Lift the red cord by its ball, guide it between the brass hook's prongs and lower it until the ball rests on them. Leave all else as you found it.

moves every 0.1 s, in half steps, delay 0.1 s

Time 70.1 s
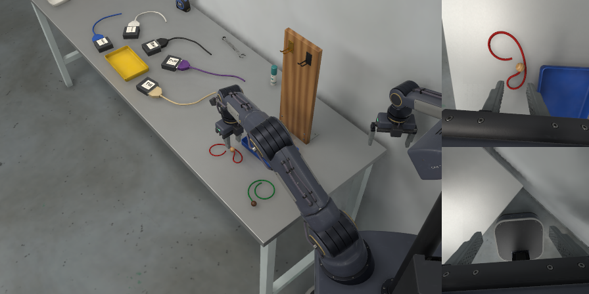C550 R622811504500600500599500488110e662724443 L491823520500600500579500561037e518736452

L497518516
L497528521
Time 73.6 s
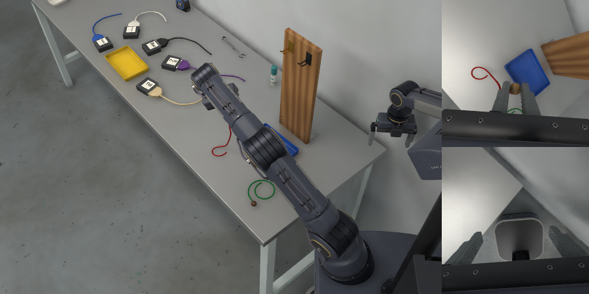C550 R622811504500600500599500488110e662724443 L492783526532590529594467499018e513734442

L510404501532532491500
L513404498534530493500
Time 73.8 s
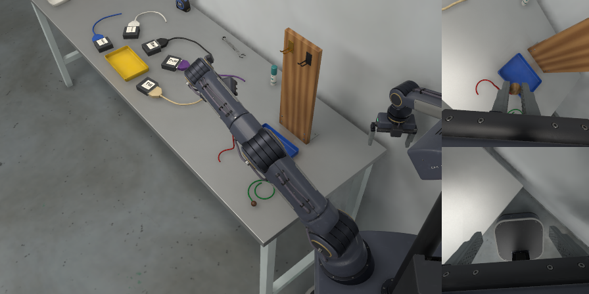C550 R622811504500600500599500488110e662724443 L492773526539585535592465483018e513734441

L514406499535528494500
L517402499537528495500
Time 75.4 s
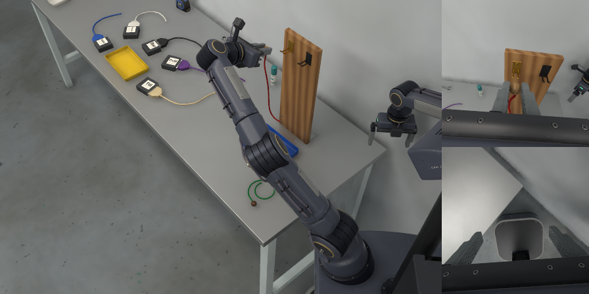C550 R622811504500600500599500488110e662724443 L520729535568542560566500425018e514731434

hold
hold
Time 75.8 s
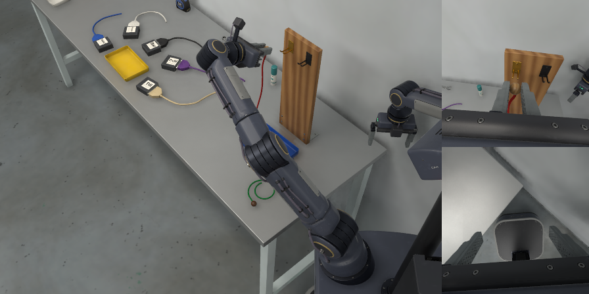C550 R622811504500600500599500488110e662724443 L521729535568542560566500425018e514731434

hold
hold
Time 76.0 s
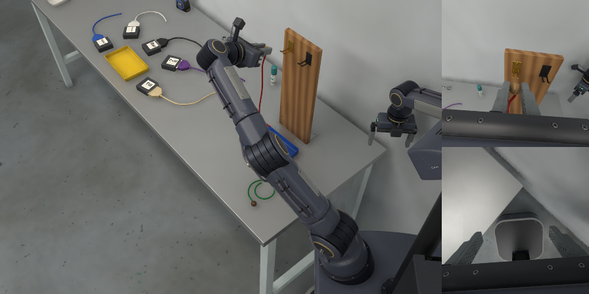C550 R622811504500600500599500488110e662724443 L521729535568542560566500425018e514731434

hold
hold
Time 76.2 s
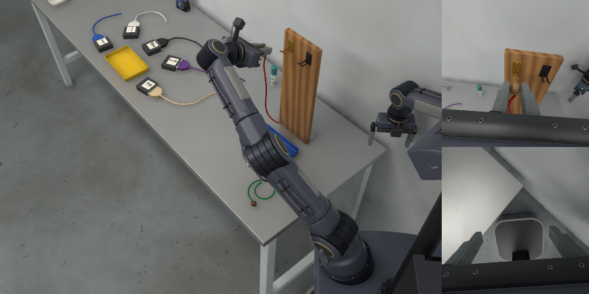C550 R622811504500600500599500488110e662724443 L521729535568542560566500425018e514731434

hold
hold
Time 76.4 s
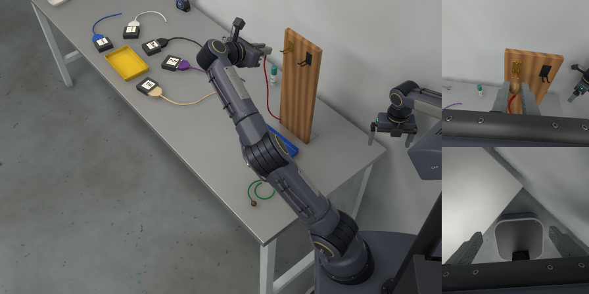C550 R622811504500600500599500488110e662724443 L521729535568542560566500425018e514731434

hold
hold
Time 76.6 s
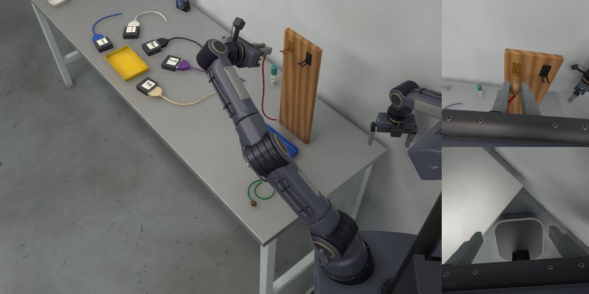C550 R622811504500600500599500488110e662724443 L521729535568542560566500425018e514731434

hold
hold
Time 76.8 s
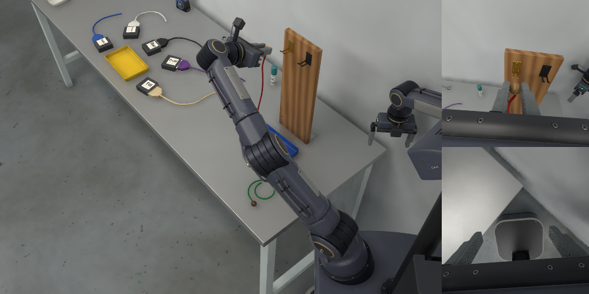C550 R622811504500600500599500488110e662724443 L521729535568542560566500425018e514731434

hold
hold
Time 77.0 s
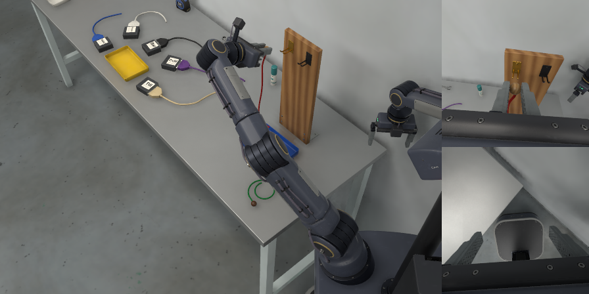C550 R622811504500600500599500488110e662724443 L521729535568542560566500425018e514731434

hold
hold
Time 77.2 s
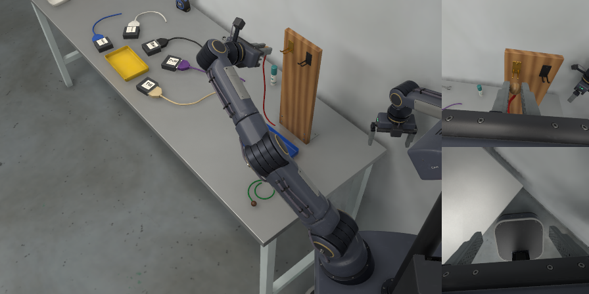C550 R622811504500600500599500488110e662724443 L521729535568542560566500425018e514731434

hold
hold
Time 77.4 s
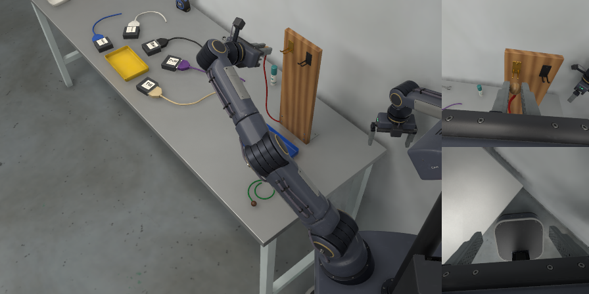C550 R622811504500600500599500488110e662724443 L521729535568542560566500425018e514731434

hold
hold
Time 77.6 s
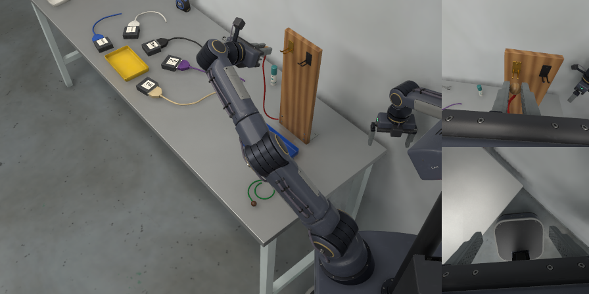C550 R622811504500600500599500488110e662724443 L521729535568542560566500425018e514731434

hold
hold
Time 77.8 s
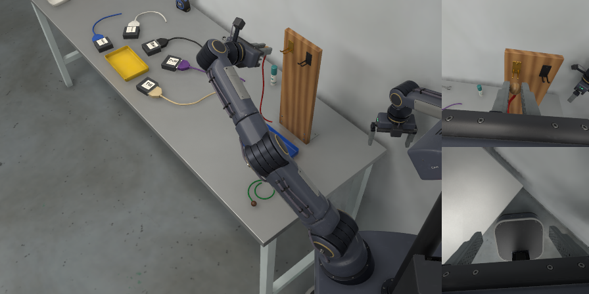C550 R622811504500600500599500488110e662724443 L521729535568542560566500425018e514731434

hold
hold
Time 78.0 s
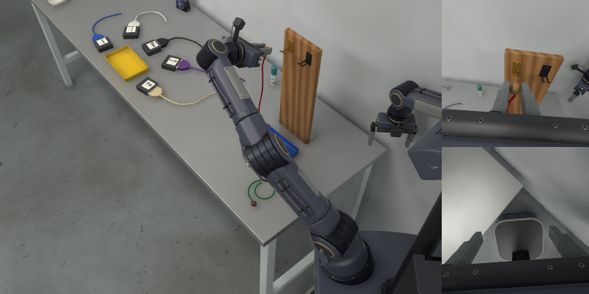C550 R622811504500600500599500488110e662724443 L521729535568542560566500425018e514731434

hold
hold
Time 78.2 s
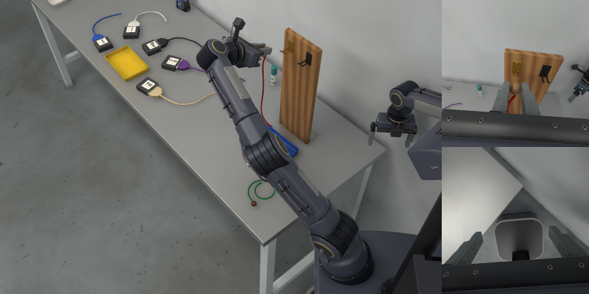C550 R622811504500600500599500488110e662724443 L521729535568542560566500425018e514731434

hold
hold
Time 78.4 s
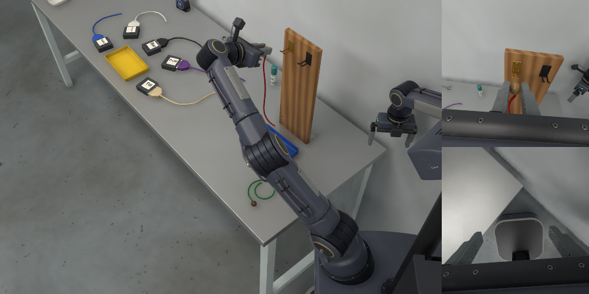C550 R622811504500600500599500488110e662724443 L521729535568542560566500425018e514731434

hold
hold
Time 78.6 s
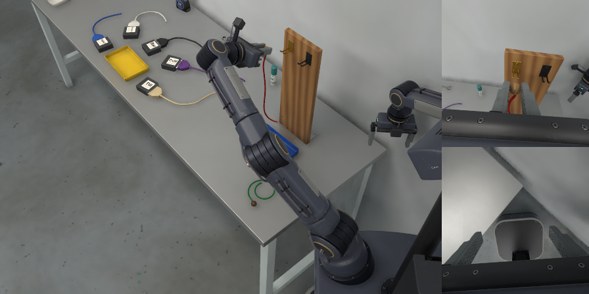C550 R622811504500600500599500488110e662724443 L521729535568542560566500425018e514731434

hold
hold
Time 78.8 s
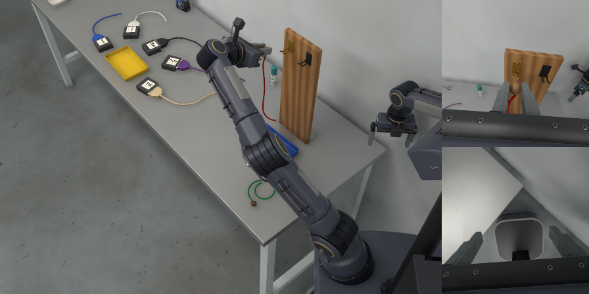C550 R622811504500600500599500488110e662724443 L521729535568542560566500425018e514731434

hold
hold
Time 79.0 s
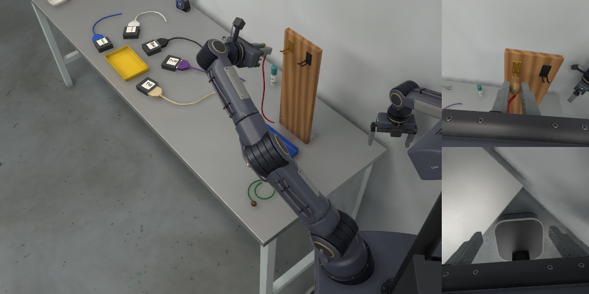C550 R622811504500600500599500488110e662724443 L521729535568542560566500425018e514731434

hold
hold
L506500500
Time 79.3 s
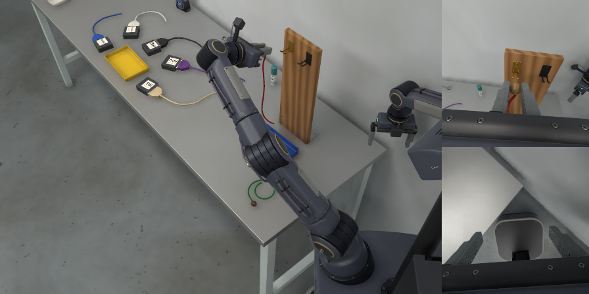C550 R622811504500600500599500488110e662724443 L521729535568542560566500425018e514731434

L510502504
L516504509500502500500
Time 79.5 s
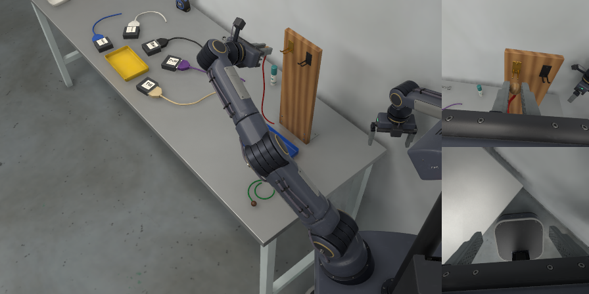C550 R622811504500600500599500488110e662724443 L521729536568542560566500425018e514731434

L523508513500504500500
L529510518501506501500
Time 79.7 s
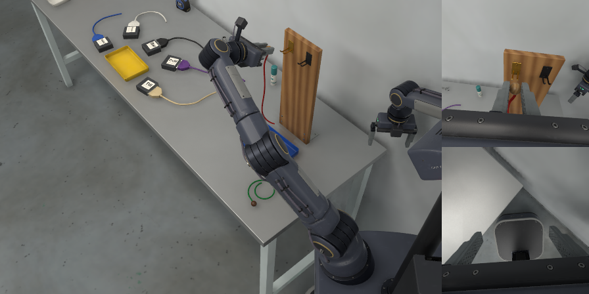C550 R622811504500600500599500488110e662724443 L523730537569542559565500424018e514731435

L532510521501508501500
L534508522
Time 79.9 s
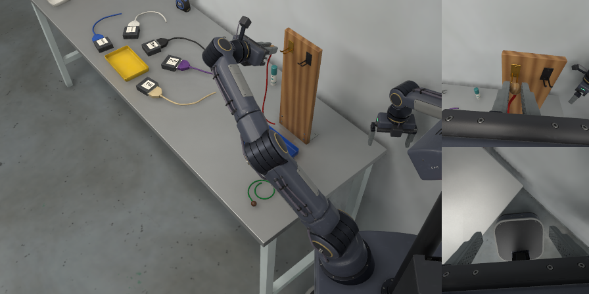C550 R622811504500600500599500488110e662724443 L526732540570542558563500423018e514732437

L534508522
L534506519500500500500
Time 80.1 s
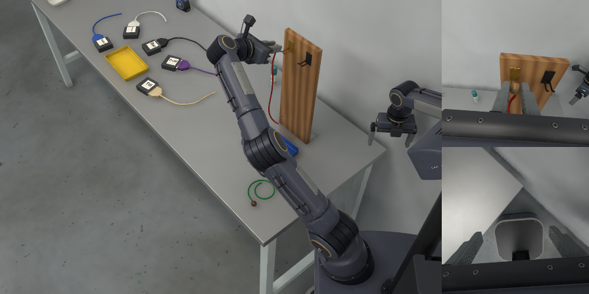C550 R622811504500600500599500488110e662724443 L530733543571542556562500422018e514733439

L531506520
L526506516
